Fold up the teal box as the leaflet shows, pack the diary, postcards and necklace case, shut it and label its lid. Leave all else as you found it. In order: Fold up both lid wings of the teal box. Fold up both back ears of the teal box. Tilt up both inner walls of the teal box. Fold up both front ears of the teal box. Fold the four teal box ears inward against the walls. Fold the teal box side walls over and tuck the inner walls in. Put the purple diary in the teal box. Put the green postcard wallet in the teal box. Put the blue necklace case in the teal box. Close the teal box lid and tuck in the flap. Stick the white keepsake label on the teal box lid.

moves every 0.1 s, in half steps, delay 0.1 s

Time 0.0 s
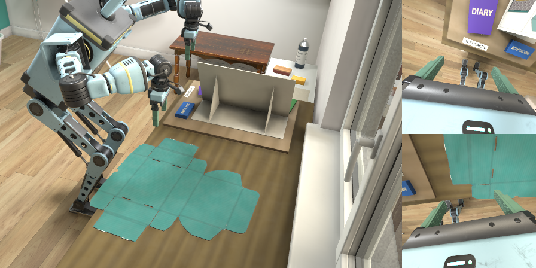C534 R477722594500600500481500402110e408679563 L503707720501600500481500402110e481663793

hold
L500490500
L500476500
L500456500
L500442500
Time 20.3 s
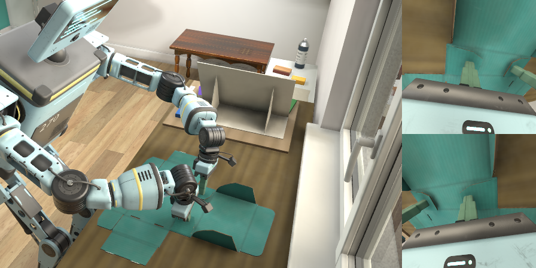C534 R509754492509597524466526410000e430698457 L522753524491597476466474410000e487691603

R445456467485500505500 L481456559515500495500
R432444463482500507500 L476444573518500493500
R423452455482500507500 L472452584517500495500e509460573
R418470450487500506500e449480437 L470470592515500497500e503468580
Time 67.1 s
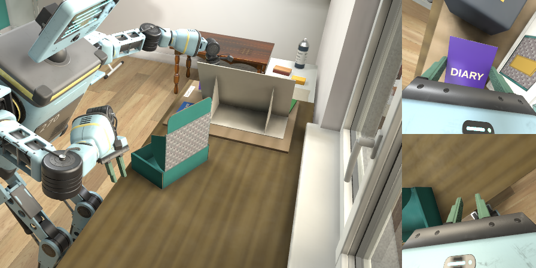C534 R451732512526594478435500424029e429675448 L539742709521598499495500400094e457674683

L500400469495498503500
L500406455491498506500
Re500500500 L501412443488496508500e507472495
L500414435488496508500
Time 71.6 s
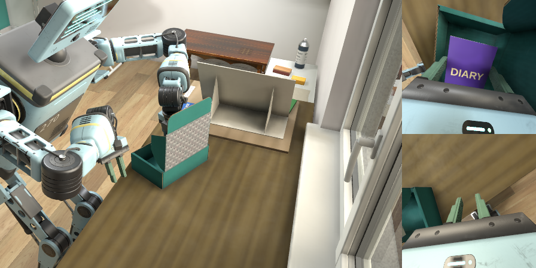C534 R451732512526594478435500424029e429675448 L496732571513598515576500434094e487661637

L496550491e506520481
L497562495e505526483
L498566500e504532489
L498564502
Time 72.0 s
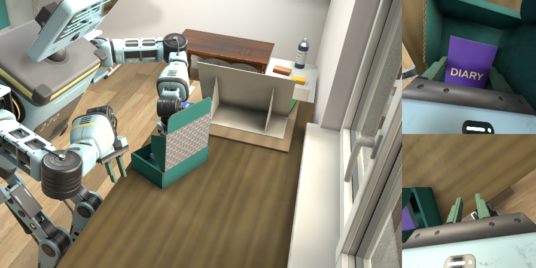C534 R451733512526594478435500424029e429675448 L495744570513598516575501434094e488666634

L500544500
L500528500
L500514498
L500510500
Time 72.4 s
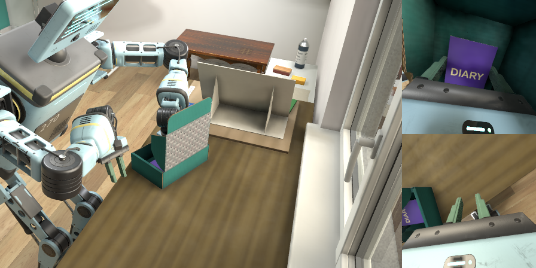C534 R451732512526594478435500424029e429675448 L495753570513598516575500434094e489672633

hold
L500504500500500500512
hold
L500502500
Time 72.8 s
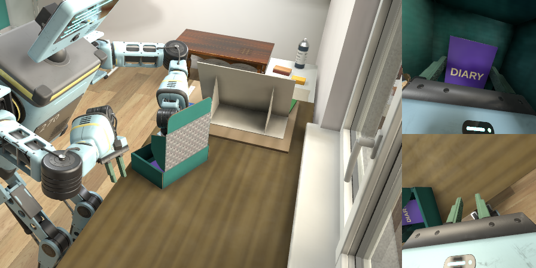C534 R451732512526594478435500424029e429675448 L495754569513598515575500434105e489672633

hold
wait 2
L500476500
L500448500
L500420502e496454509
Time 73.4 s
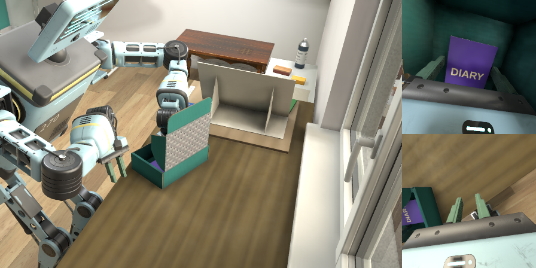C534 R451732512526594478435500424029e429675448 L495752570513598515575500434107e489672633

L495406507e493442515
L477406522
L464416540502502500500
L480420553502510500500
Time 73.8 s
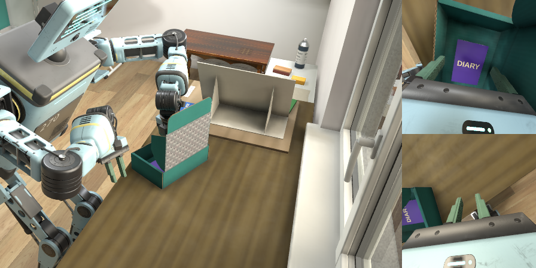C534 R451732512526594478435500424029e429675448 L493734572514598515575500434107e487661638

L505418558500520500500
L526420558500526500500
L536422558500528500500
L542422559500530500500
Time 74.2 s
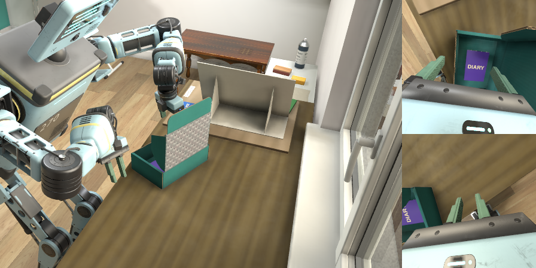C534 R451732512526594478435500424029e429675448 L492716584516598513566499424107e480655653

L541424561500530502500e459486557
L541430563500530502500e457486555
L542432567500530500500e460498549
L543438573500530500500e460504547
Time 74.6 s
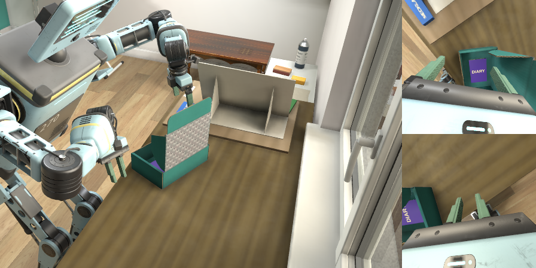C534 R451732512526594478435500424029e429675447 L501700597518598508547499412107e471652666

L542446579500528500500
L541452583500524502500
L540460587500522502500
L542466589500522502500
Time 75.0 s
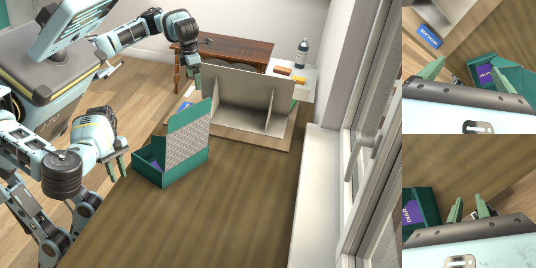C534 R451732512526594478435500424029e429675448 L510687614518598504528498404107e463654676

L540472591500522502500
L539474593500522502500
L539474595500522502500
L537474593500520502500
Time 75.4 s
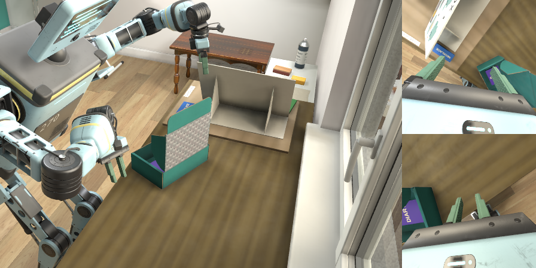C534 R451732512526594478435500424029e429675448 L519681634517599499511497401107e457657681

L539476595500522502500e491492504
L535486594502524502500
L531496595502524502503
L521516594503526505500
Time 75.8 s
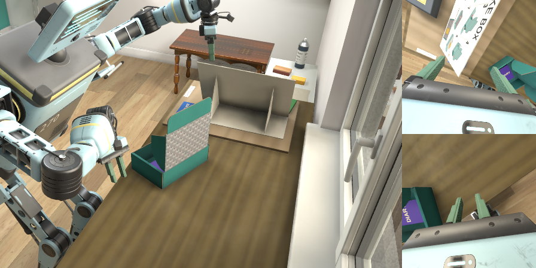C534 R451732512526594478435500424029e429675448 L527676654515599496495497400107e456657682

L510534585509530508500
L502548576513532509500
L493560568516532511500
L486574563516530511500
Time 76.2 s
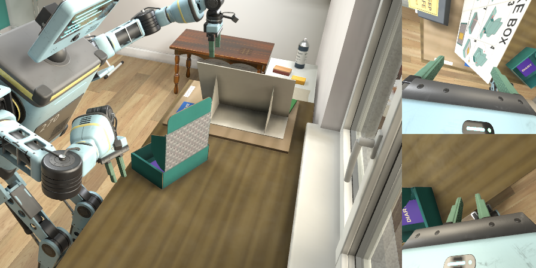C534 R451732512526594478435500424029e429675448 L530682673509600498473500404110e455659683

L481582559516530511500
L479586557516532513500
L479586555516532513500
L481570545513524509500
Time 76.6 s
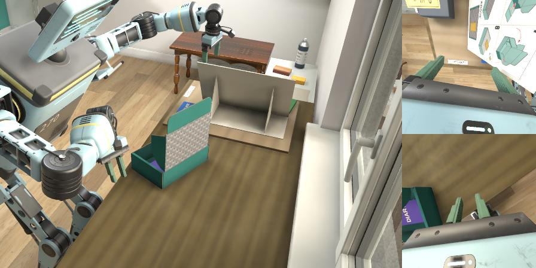C534 R451732512526594478435500424029e429675448 L526699686500600509451508413110e452664686

L488548530509516506500
L493526515506510503500
hold
L500500500500500500500
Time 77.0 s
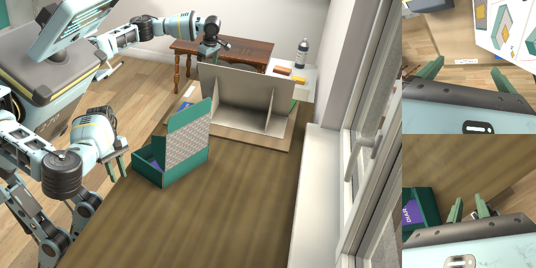C534 R451732512526594478435500424029e429675448 L523711694497599517439511421110e449667688

hold
hold
B499502499
B498504496
B497507493
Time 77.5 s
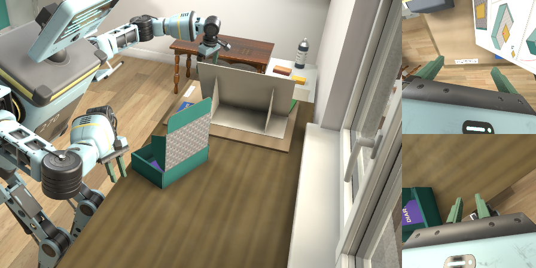C534 R451732512526594478435500424029e429675448 L523711694497599517439511422110e449667688

B495511491
B493514489
B492516486
B491519483
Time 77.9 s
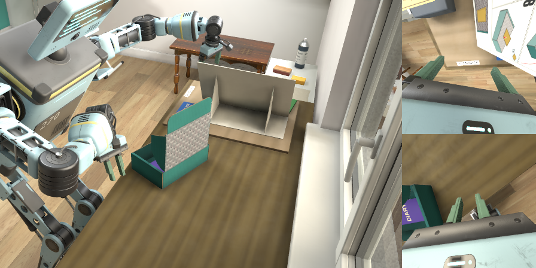C534 R449733515525594477433500426029e426675451 L526711694497599517437511423110e452667691

B490522481
B489524479
B488526477
B487529474
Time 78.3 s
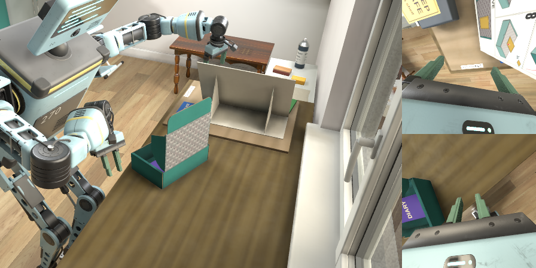C534 R446732520524594476429500430029e418675458 L533711695498599517433511427110e458667696

B486532472
B485533471
B484534470
B483536469
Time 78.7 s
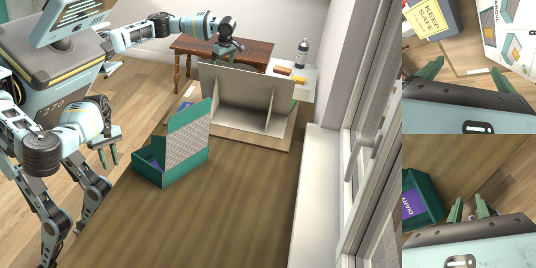C534 R441732529522594474423500436029e409675469 L542711696500599517427511433110e468667703

B483537468
B483538466
B483539466
B482540465
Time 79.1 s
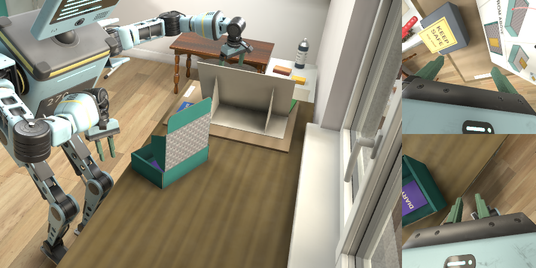C534 R436732540519594472417500444029e398675483 L553711696501599517421511440110e480667710

B482540465
B482541464
B482540465
B482540465
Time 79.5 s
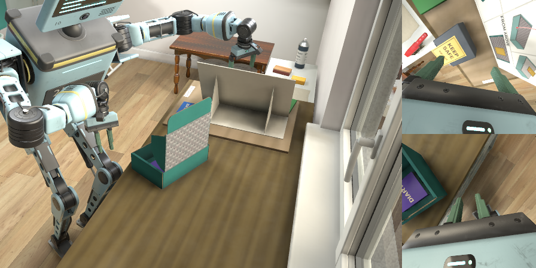C534 R433732551516594470412500453029e389675499 L566711695503599517415511449110e495667716

B483539466
B483538467
B483537468
B483536469
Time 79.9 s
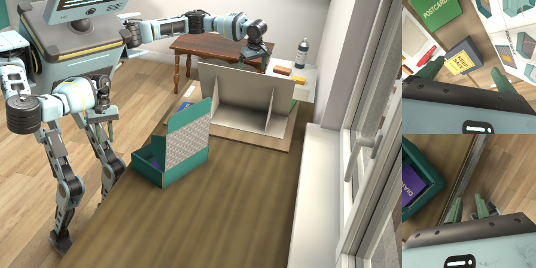C534 R430732563513594468407500462029e381675516 L578711692505599516410511458110e509667721

B484534470
B485532471
B486530473
B487529475
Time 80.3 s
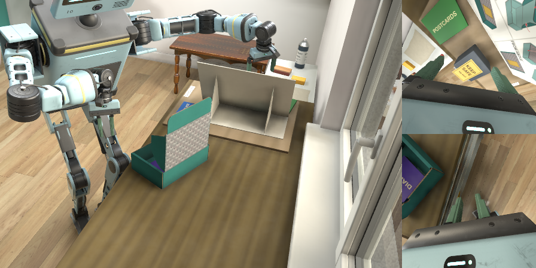C534 R429732574510594467404500471029e376675531 L587711689506599516407511466110e522667724

B488526478
B489524479
B491521481
B492518484
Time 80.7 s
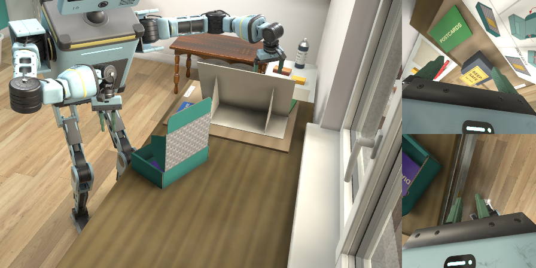C534 R429732583508594467403500478029e373675544 L595711686507599515404511473110e532667725

B493515487
B494512489
B495509491
B497506494
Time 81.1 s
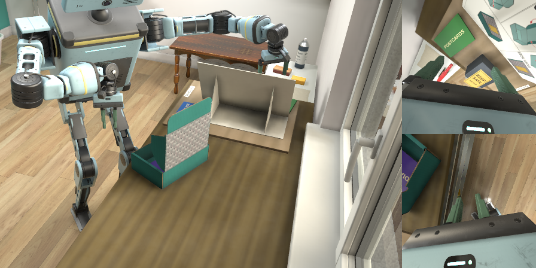C534 R429732587506594466402500482029e372675551 L600711683508599515403511477110e538667725

B498504497
hold
hold
hold
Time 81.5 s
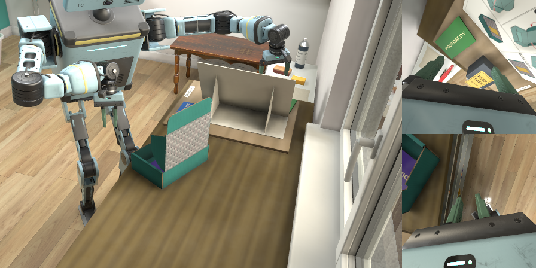C534 R429732589506594466401500483029e371675553 L601711683508599515403511478110e540667726

hold
hold
hold
L507506503502508502500
L517514507504518503500
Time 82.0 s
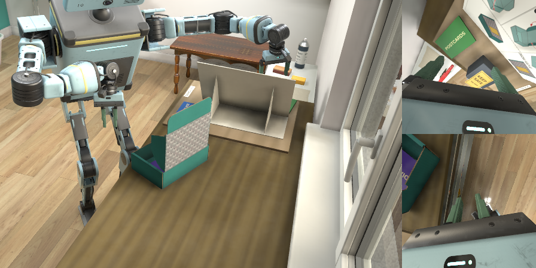C534 R429732589506594466401500483029e371675553 L601711683508599515403511478110e540667726

L527524509506528503500
L534530513507534505500
L538530515507536505500
L536530515507536505500
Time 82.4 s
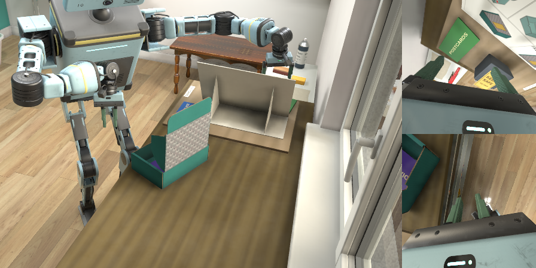C534 R429732589506594466401500483029e371675553 L606716685508598517400509497110e541667722

L534530515509536506500
L532530512509538506500
L531532510507536505500
L527538509507534505500
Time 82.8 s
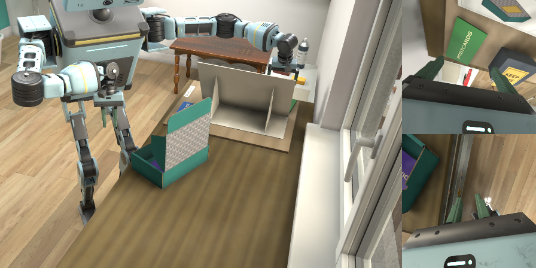C534 R429732589506594466401500483029e371675553 L614722688509597521403503525110e543668716

L521550508504522503500
L517562507502510500500
L509568504
L504568501
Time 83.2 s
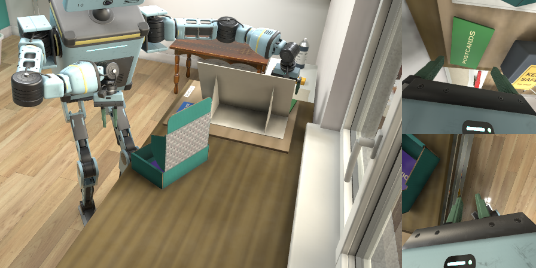C534 R429732589506594466401500483029e371675553 L618733690510597522409500541110e544671710

L500556500
L500540502e502508488
L500522500
hold
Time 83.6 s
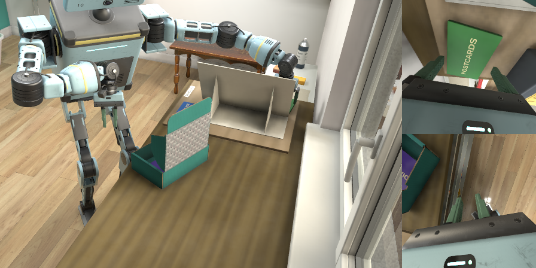C534 R429732589506594466401500483029e371675553 L619745690510597523409500541110e544675707

hold
hold
hold
L504506503500502500500
L505512505
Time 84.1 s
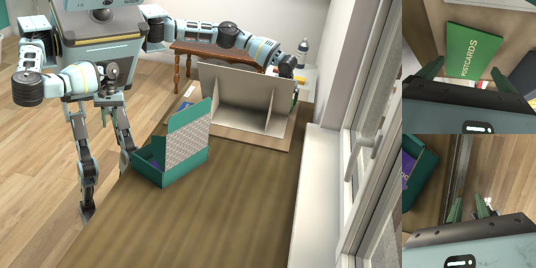C534 R429732589506594466401500483029e371675553 L619746690510597522409500542110e544675706

L505522505500502500500
L506526503500502500500
L504524501
L502518500
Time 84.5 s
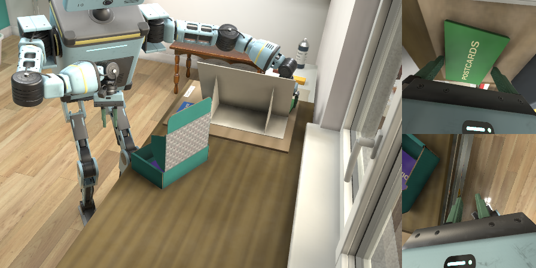C534 R429732589506594466401500483029e371675553 L620751691511597522410500543110e545677704

hold
hold
L498502500
hold
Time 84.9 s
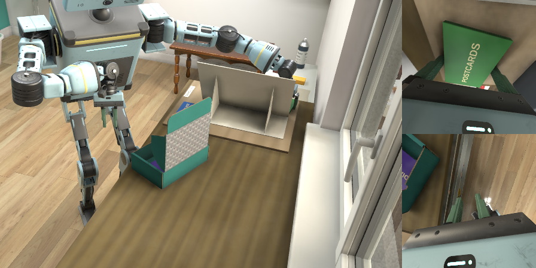C534 R429732589506594466401500483029e371675553 L620752691511597522410500543110e545678703

hold
L500502500500502502490
hold
hold
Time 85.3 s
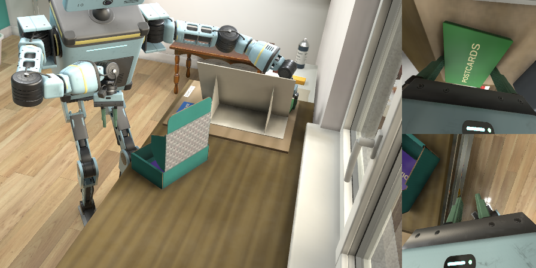C534 R429732589506594466401500483029e371675553 L620752691511597522410500544104e545678703

hold
R498498498 L498498500
R486486487 L498478500
R471468472 L500450500
R452452454502500502500 L498422500
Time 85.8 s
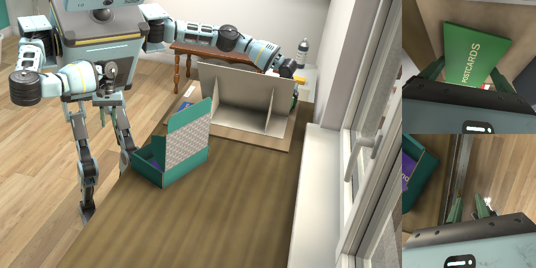C534 R427730587506594466401500483029e370674553 L620749690510597522410500544103e545678704

R441442446 L493404497
R438434441502498502500 L478404488
R437432443502498502500e397458505 L460414476
R439430446e402458512 L443424467
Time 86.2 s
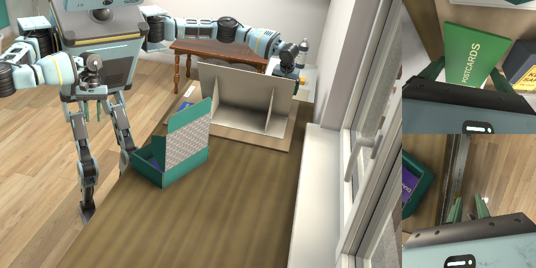C534 R415717575505595468402499482029e350667551 L617730689511597522410500544103e544670711

R440428450502500500500 L436436463500498500500
R442426454 L445452467
R442422454502500500500 L460466476
R443422457502500498500 L478484488
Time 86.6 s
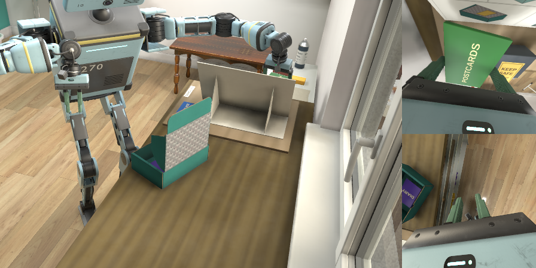C534 R402701565505595469402499482029e329660555 L605717682511597522410501543103e542668721

R445420459 L493496497
R443416467
R441414477e450476529
R440412493498502500500
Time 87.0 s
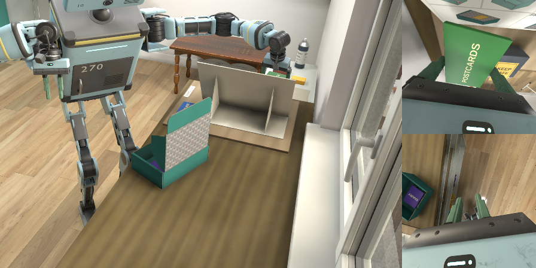C534 R389683557506595470402501482029e315656561 L603716681510597522410500543103e541668721

R443416510494502499500
R454432516494502501500
R469452512496502501500
R484476507
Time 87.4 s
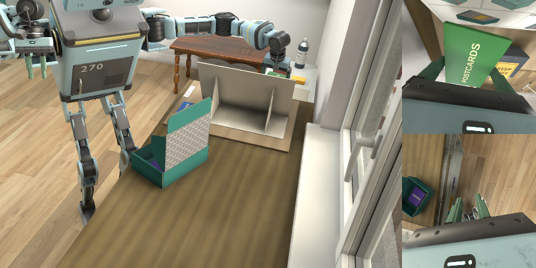C534 R378667559506594467402501483029e307651567 L603716681510597522410500543103e541667721

hold
hold
R500500498
hold
R500500500 B501497504
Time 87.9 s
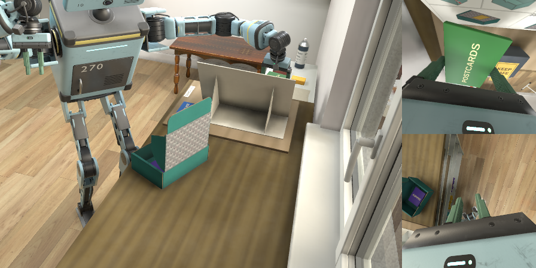C534 R377665559506594467401500483029e307650567 L603716681510597522410500543103e541667721

B503493512
B506487522
B508482530
B510478537
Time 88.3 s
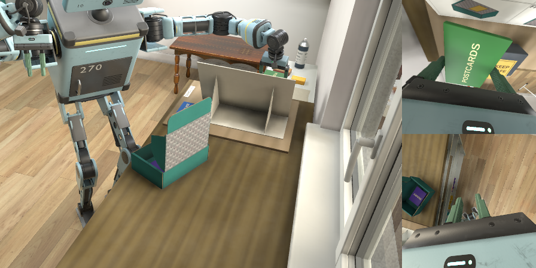C534 R380665555507594467402500479029e309650562 L600716687509597522408500539103e538667724

B512475544
B514471550
B515468555
B516466558
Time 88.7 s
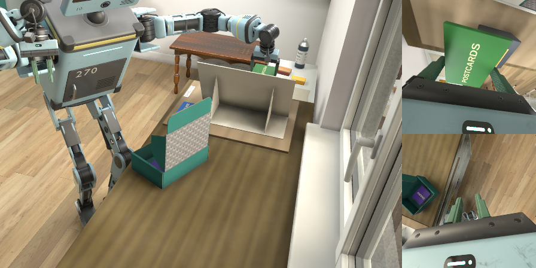C534 R391665543512594468406500465029e318650541 L591716704506597523403500526103e525667731

B517465560
B517464562
B517465562
B517466560
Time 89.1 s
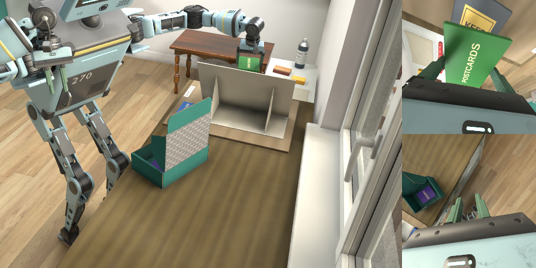C534 R407665530518594471414500449029e336650515 L574716725502597524400500508103e505667739

B516466558
B515468554
B513472548
B511476542
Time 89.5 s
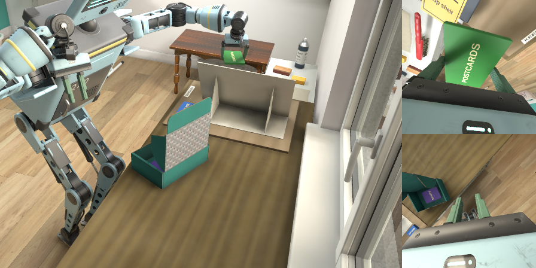C534 R424665520522594474424500435029e358650493 L555716740498597524400500491103e484667744

B510480536
B508484528
B505489519
B502494510
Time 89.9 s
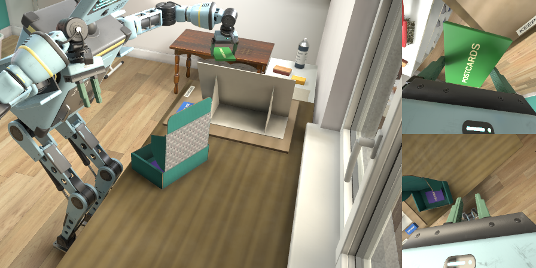C534 R435665516525594477431500428029e373650481 L544716749495597524402500481103e471667745

hold
hold
hold
hold
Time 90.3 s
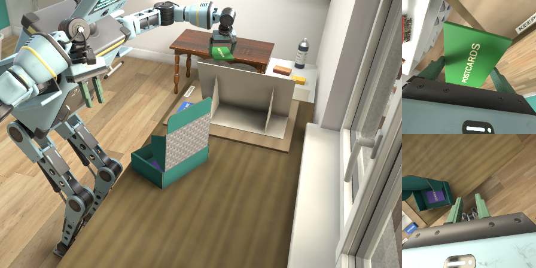C534 R436665516525594477432500427029e375650480 L542716750495597524402500480103e469667745

hold
hold
hold
L494488478498502500500
L486474455496504499500
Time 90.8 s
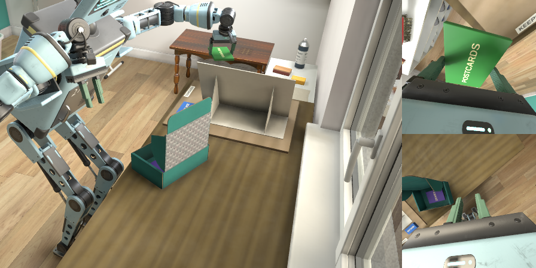C534 R436665516525594477432500427029e375650480 L542716750495597524402500480103e469667745

L477462430492506500500
L472454413490508500500
L473450407490508500500
L471450407490508500500
